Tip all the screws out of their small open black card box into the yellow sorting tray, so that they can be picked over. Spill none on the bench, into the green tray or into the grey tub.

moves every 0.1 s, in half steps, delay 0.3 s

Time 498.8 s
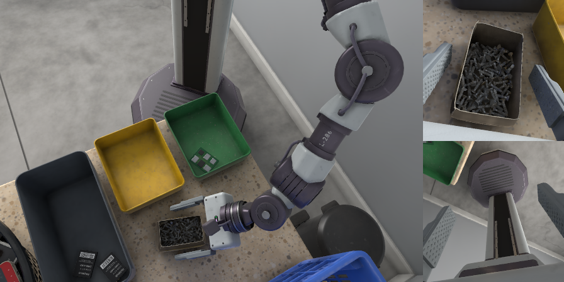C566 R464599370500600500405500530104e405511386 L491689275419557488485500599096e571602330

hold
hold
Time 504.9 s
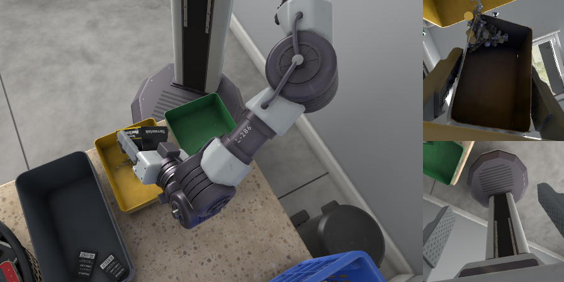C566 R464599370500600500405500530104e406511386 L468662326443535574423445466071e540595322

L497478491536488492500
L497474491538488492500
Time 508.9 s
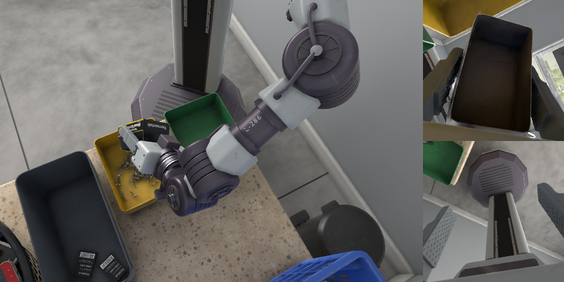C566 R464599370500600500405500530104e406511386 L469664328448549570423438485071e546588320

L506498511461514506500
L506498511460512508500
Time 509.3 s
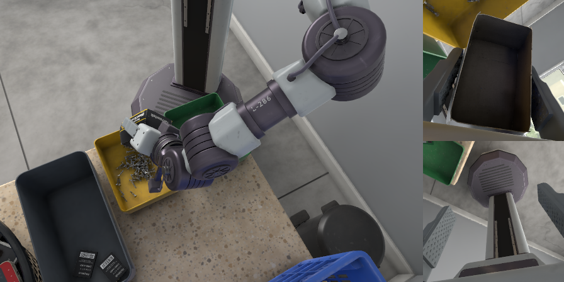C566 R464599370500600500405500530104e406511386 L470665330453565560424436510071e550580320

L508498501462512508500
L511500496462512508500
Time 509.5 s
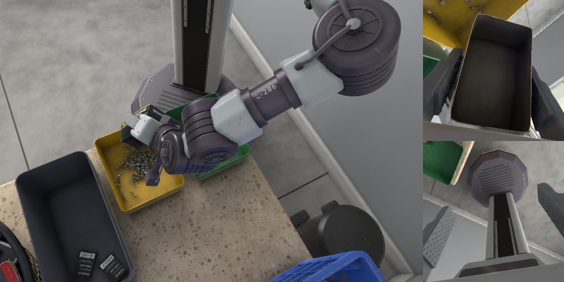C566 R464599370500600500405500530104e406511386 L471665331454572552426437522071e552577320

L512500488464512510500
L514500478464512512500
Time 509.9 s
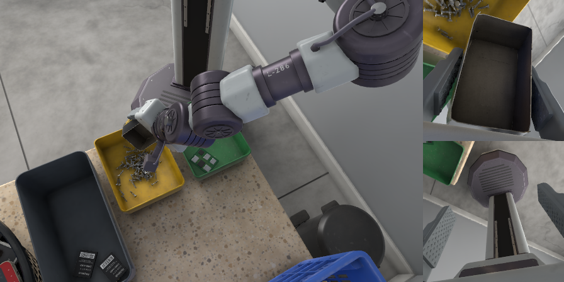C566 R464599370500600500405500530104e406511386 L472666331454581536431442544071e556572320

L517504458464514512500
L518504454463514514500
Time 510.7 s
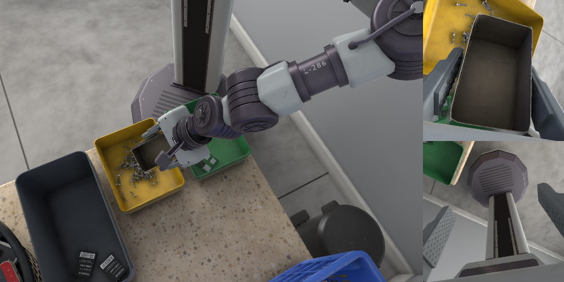C566 R464599370500600500405500530104e405511386 L479669315443582503452464580071e570574324

L519502418468518521500
L520500414470518521500
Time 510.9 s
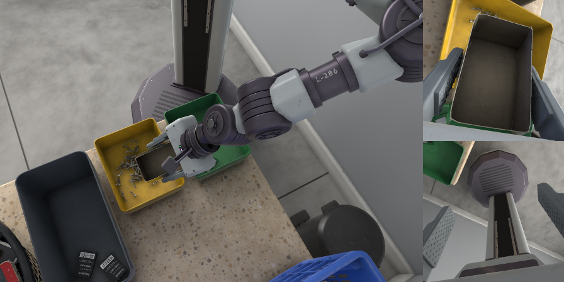C566 R464599370500600500405500530104e405511386 L481670309439579497458471586071e575577326

L521502410472518522500
L520508416474516520500
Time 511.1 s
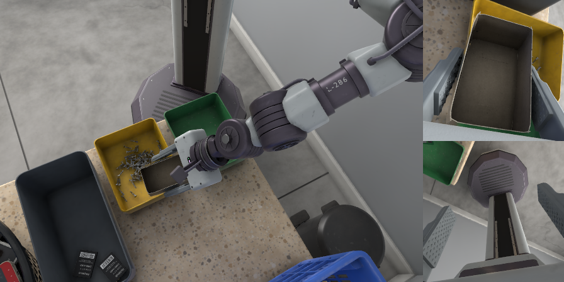C566 R464599370500600500405500530104e406511386 L483671301434574492465479591071e578580327

L518524430479514515500
L513538447484510510500
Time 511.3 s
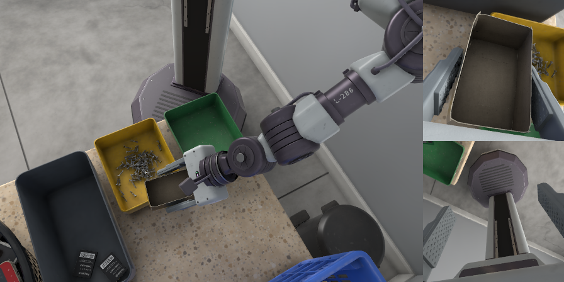C566 R464599370500600500405500530104e405511386 L485671292428569489472486595071e579583328

L507556469491506507500
L502564486
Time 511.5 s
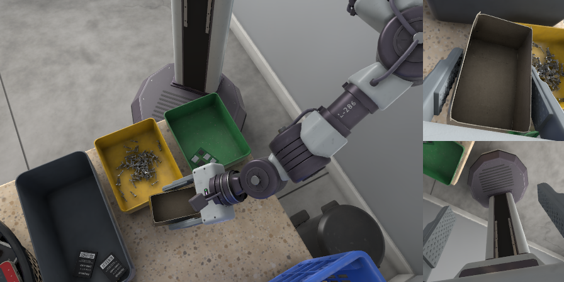C566 R464599370500600500405500530104e405511386 L488672284423562488479493597071e579587329

L500564498
L500552502
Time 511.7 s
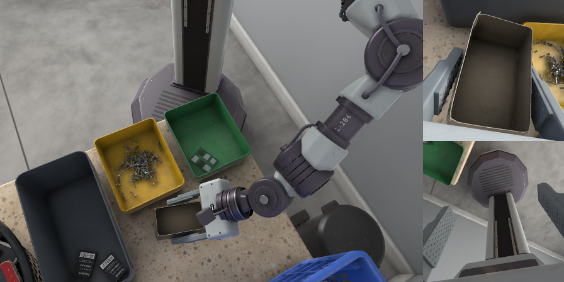C566 R464599370500600500405500530104e405511386 L490676278420559488483498599071e576592328

L500534502
L499522504
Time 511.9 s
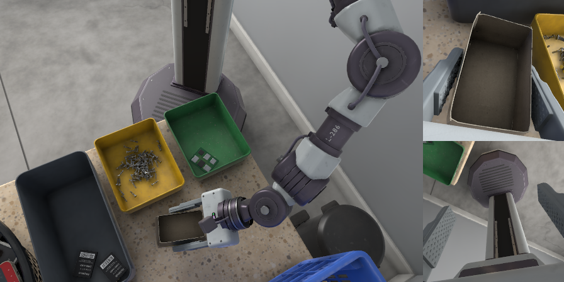C566 R464599370500600500405500530104e405511386 L490683276419557488485499599071e573598329

hold
L499500504
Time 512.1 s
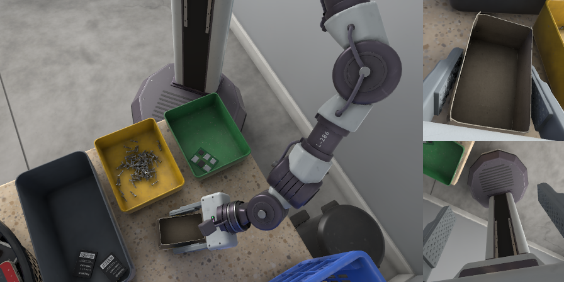C566 R464599370500600500405500530104e405511386 L490689275419557487484499599071e570603329

hold
hold
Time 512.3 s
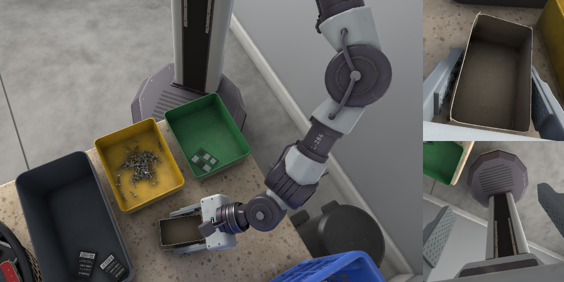C566 R464599370500600500405500530104e405511386 L490692275419558487484499599071e568605330

hold
hold
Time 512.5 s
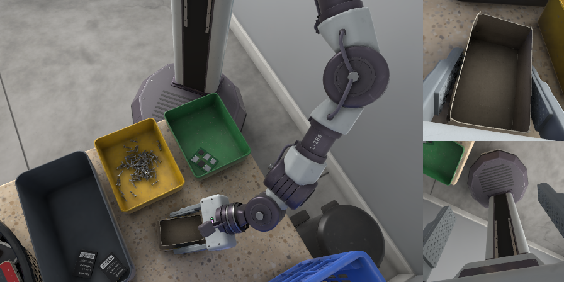C566 R464599370500600500405500530104e405511386 L490692275419558487484499599071e568606330

hold
L498496502498500502500
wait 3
L498498502500500500511
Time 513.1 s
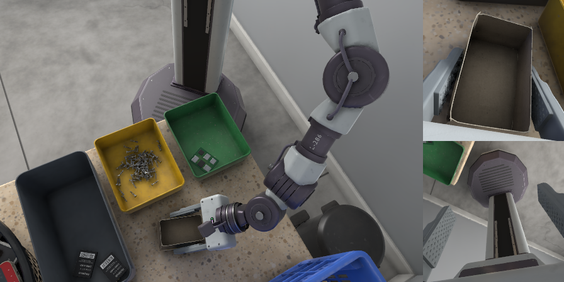C566 R464599370500600500405500530104e405511386 L490692275419558487484500599071e568606330

hold
hold
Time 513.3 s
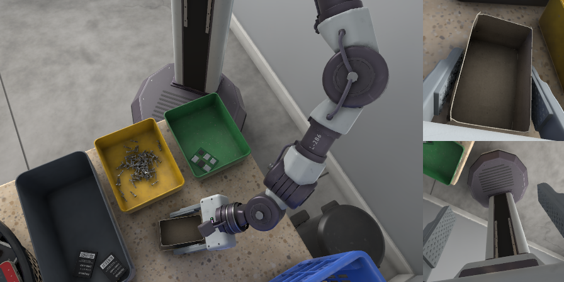C566 R464599370500600500405500530104e405511386 L490692275419557487484500599071e568606330

hold
L499498504
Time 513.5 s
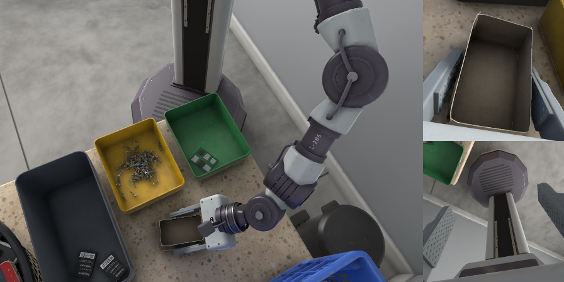C566 R464599370500600500405500530104e405511386 L490692275419558487484500599073e568606330

hold
L499490504500500500514
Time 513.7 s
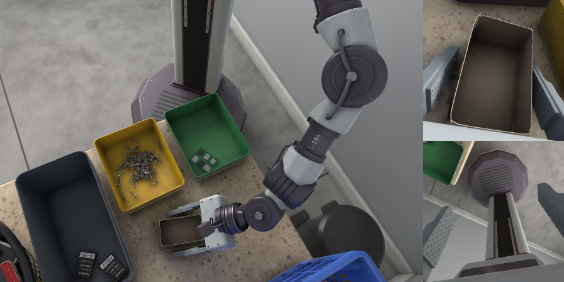C566 R464599370500600500405500530104e405511386 L490692275419557487484500599082e568606330

L500478502
L500456502
L502434502
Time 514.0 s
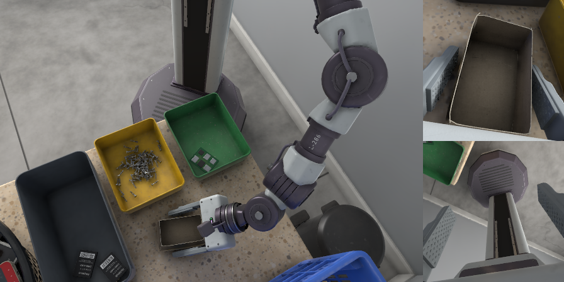C566 R464599370500600500405500530104e406511386 L490692275419557487484500599082e568606330

L506416503
L508404503
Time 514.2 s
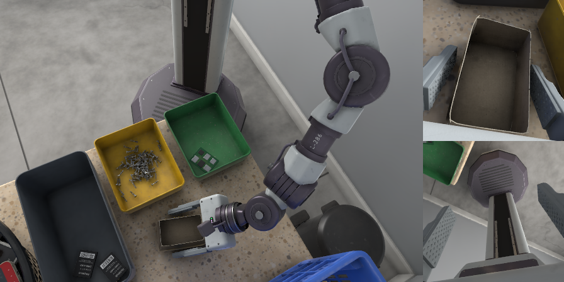C566 R464599370500600500405500530104e406511386 L490691275419557487484500599089e569605329

L513402504
L517412505e531436499
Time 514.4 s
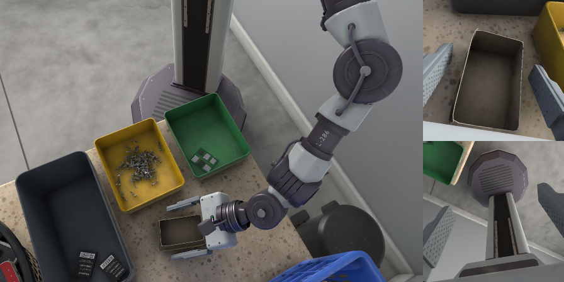C566 R464599370500600500405500530104e406511386 L490685275419557487484500599096e571600329

L517432507e524450502
L513450506
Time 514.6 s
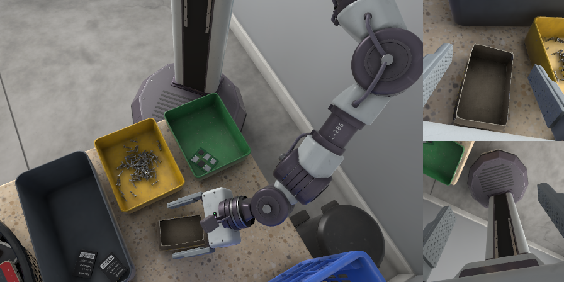C566 R464599370500600500405500530104e405511386 L491677275419557486484500599096e576594329

L510470504
L504486503
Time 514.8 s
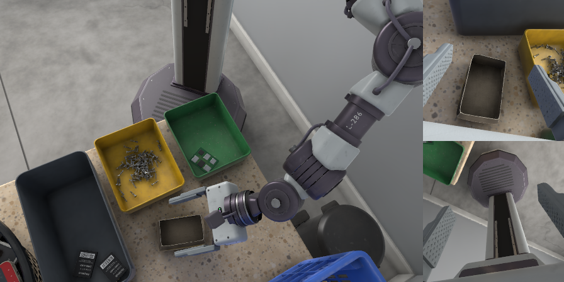C566 R464599370500600500405500530104e405511386 L493668276419557486483500599096e580587329

hold
hold
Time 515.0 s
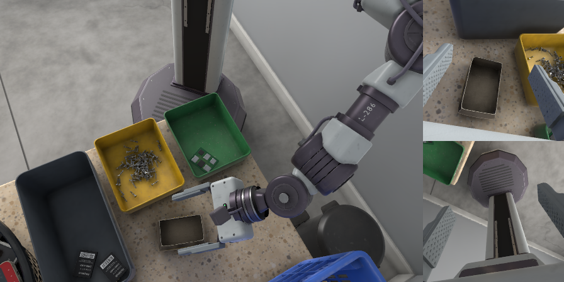C566 R464599370500600500405500530104e405511386 L494663276419557486484500599096e582583330

hold
hold
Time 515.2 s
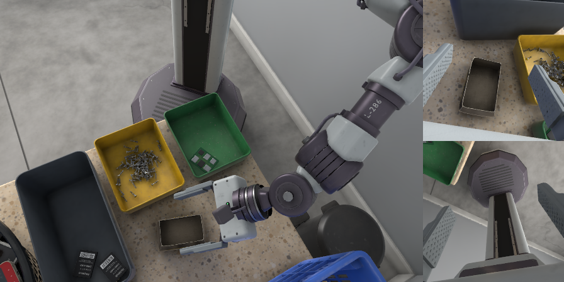C566 R464599370500600500405500530104e405511386 L495661276419557487484500599096e583582330

hold
hold
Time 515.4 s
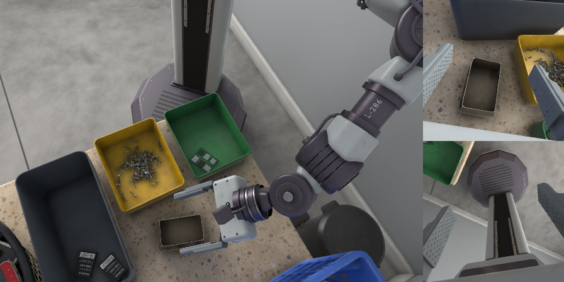C566 R464599370500600500405500530104e405511386 L495661276419557487484500599096e583582330

hold
hold
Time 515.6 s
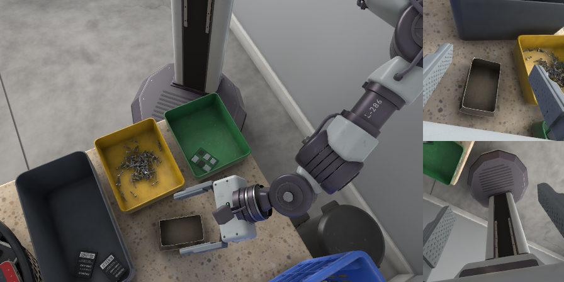C566 R464599370500600500405500530104e405511386 L495661276419557487484500599096e583582330

hold
hold
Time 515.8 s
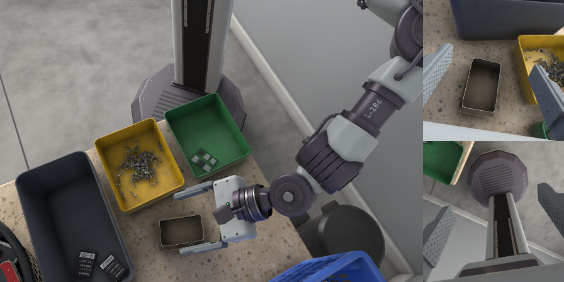C566 R464599370500600500405500530104e405511386 L495661276419557487484500599096e583582330

hold
hold
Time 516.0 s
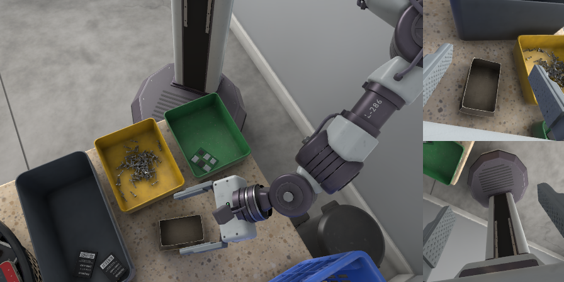C566 R464599370500600500405500530104e405511386 L495661276419557487484500599096e583582330

done
